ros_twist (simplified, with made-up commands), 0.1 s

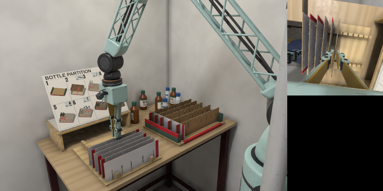R 648 275 124, 0 0 -100, 100 -1 0, 12. Camera -198 757 620, 75 -58 -31, -62 -78 -4

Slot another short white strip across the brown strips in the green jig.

twist: {linear: {x: 0.005, y: 0.000, z: -0.052}, angular: {x: 0.00, y: 0.00, z: 0.00}}
gripper: {position: 0.012}
